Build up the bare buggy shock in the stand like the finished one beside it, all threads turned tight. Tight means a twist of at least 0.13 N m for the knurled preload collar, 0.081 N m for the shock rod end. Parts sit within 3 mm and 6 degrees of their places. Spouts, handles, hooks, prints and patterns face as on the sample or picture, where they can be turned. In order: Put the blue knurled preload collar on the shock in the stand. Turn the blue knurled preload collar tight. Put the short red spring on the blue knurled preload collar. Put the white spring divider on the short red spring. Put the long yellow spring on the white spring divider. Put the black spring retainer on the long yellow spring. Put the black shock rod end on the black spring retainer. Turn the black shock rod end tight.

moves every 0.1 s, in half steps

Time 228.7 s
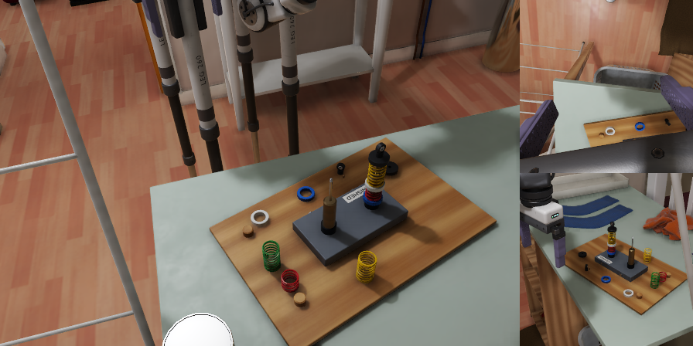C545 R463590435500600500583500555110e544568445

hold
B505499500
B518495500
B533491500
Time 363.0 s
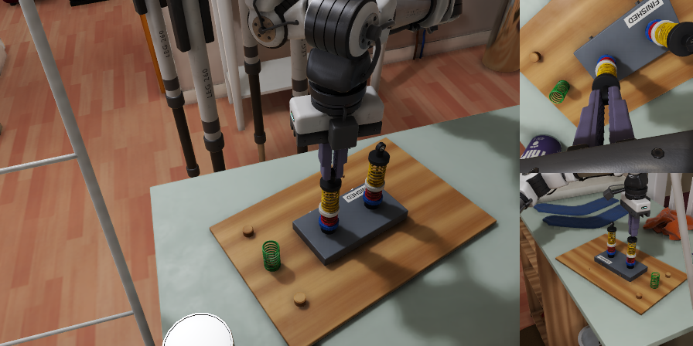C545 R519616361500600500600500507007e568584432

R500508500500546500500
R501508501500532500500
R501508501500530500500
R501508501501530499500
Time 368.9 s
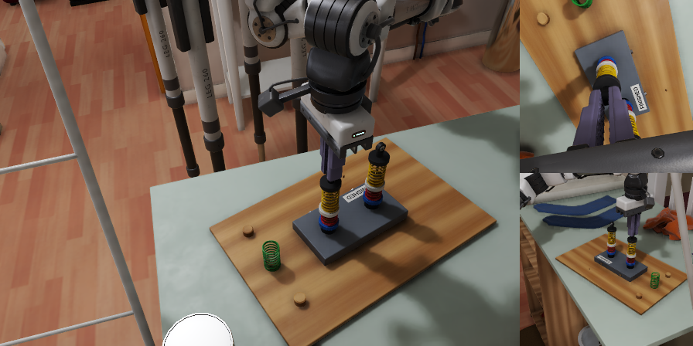C545 R519616362500600499464501593007e568581434

R501512499501510499500
R501512499501510499500
R501512499500510500500
R501512499501510499500
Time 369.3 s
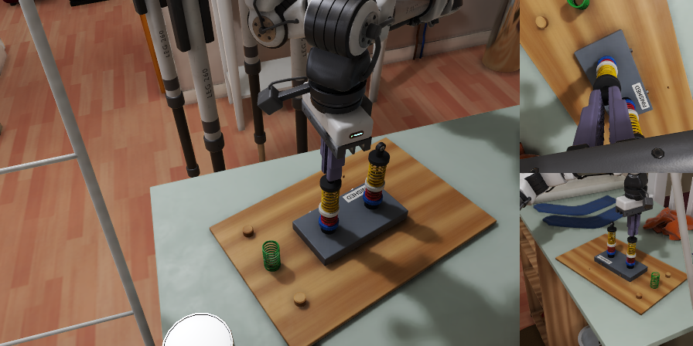C545 R519616362500600499468501595007e568581433

R501512499501512499500
R501512499500516500500
R501512499500522500500
R501512499500524500500
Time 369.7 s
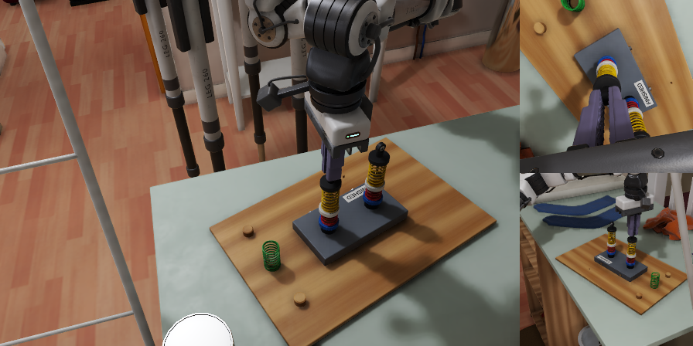C545 R519616362500600499478501597007e568582433

R501512499501528499500
R501512499501546499500
R501512499500562500500
R501512499500558500500
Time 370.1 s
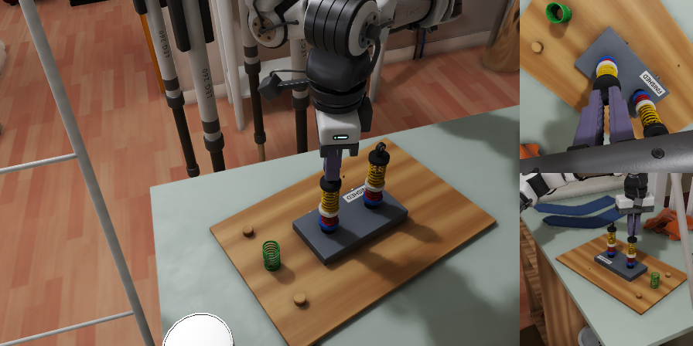C545 R519616362500600499508501600008e568584432

R501512499501546499500
R501512499501538499500e501500501
R501512499500536500500e501484510
R501512499500538500500
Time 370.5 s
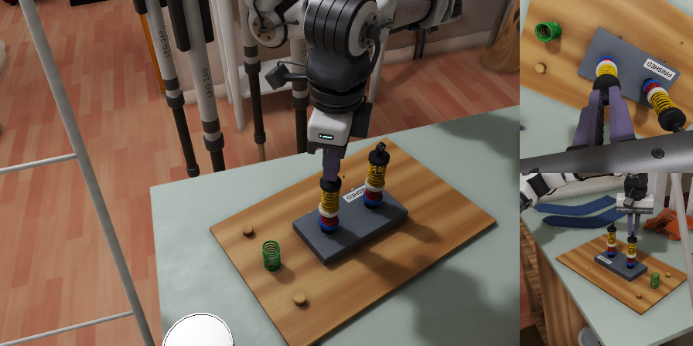C545 R519616362500600499535501594009e568583433

R501502499500494500500e500506497
hold
hold
hold
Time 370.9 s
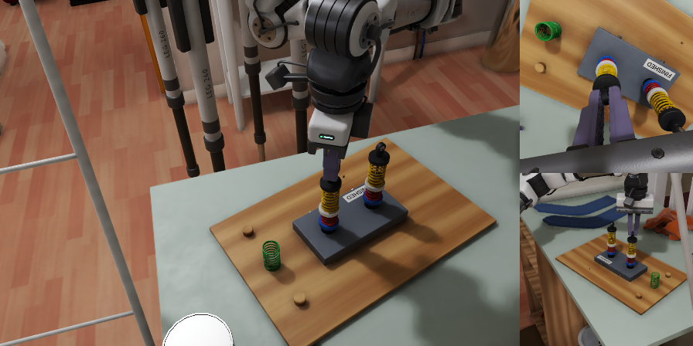C545 R519616362500600500532500595008e568584432

hold
R500506500500504500500
R500510500501506499500
R500512500501508499500
R500512500501510499514
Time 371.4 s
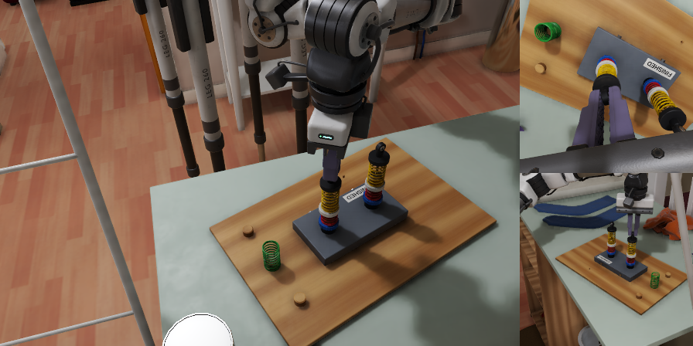C545 R519616362500600500533500594008e568584432

hold
hold
hold
hold
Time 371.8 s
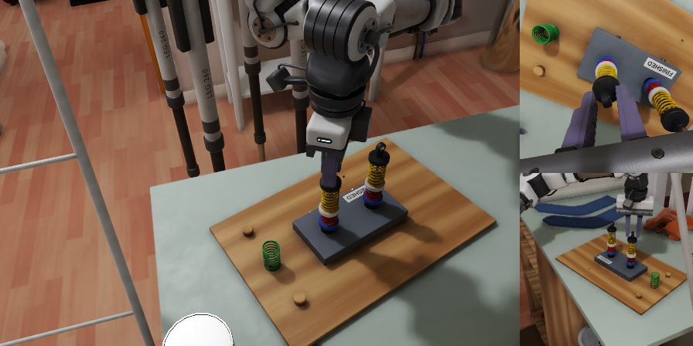C545 R519618362500600500535500594022e568584432

hold
hold
R499498499
hold
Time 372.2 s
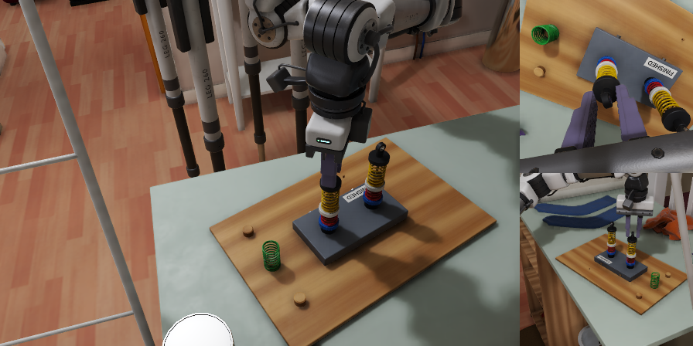C545 R519618361500600500536500593022e568585432

R500500500
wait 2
R500484500500500500512
R500466503
R497448511
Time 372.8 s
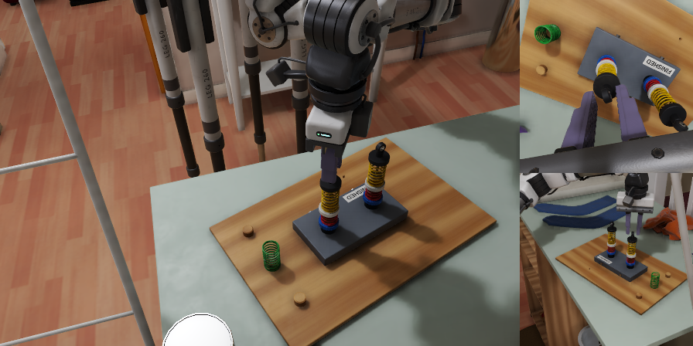C545 R519614362500600500536500593023e567583432

R495438521
R493438534
R492450541
R493468539
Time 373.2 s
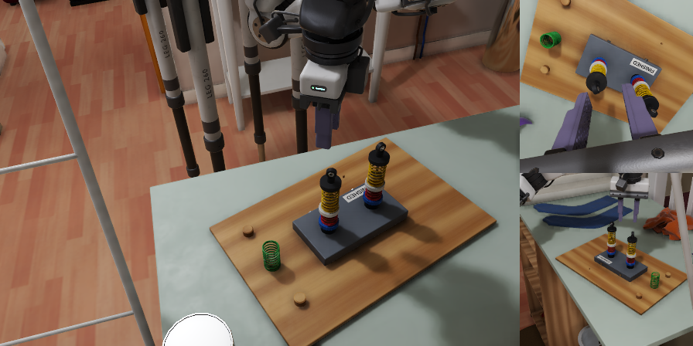C545 R517601368500600500536500593034e567576435

R494482531
R497492517
hold
hold
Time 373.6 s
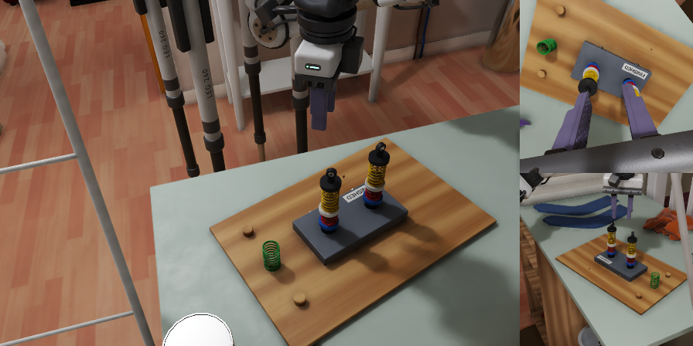C545 R517599373500600500536500593034e568575438

hold
hold
hold
hold
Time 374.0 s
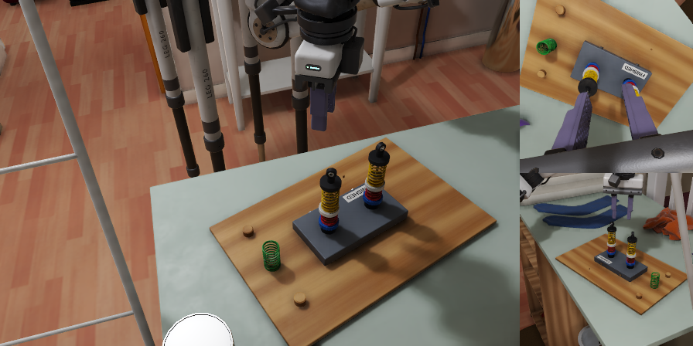C545 R517599372500600500536500593034e568575437

hold
hold
hold
hold
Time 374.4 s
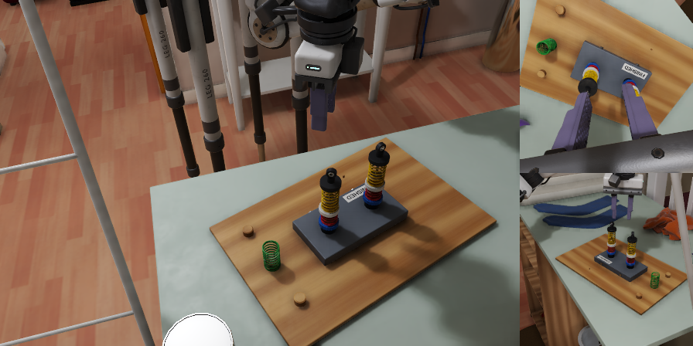C545 R517599372500600500536500593034e568575437

done
